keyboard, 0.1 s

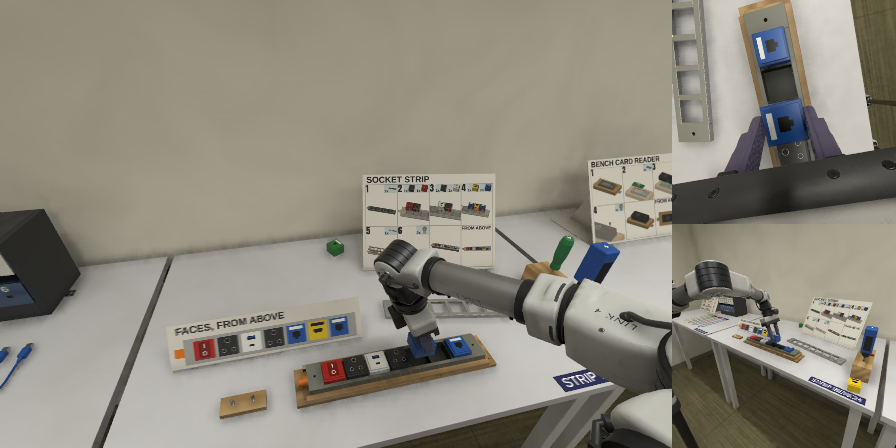R 181 544 426, 34 94 7, 21 0 -98, 43. Base. Camera 645, 0 53 85, 100 0 0

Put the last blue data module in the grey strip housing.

> f6 w1 x10
